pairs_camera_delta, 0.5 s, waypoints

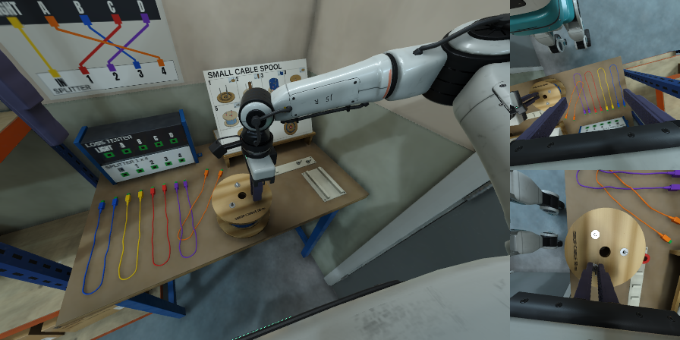R 3 70 495, 0 69 72, -26 -70 67, 12. L -307 -31 189, 0 70 72, -96 20 -19, 128. Base. Camera 518, 0 -70 -72

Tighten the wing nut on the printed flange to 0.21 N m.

R: position x=+0 y=+4 z=+5 rotation rx=-0.5 ry=+41.5 rz=+43.4 grip=-12 | L: position x=+0 y=+0 z=+0 | base forward=+0 left=+0 turn_left=+0.0
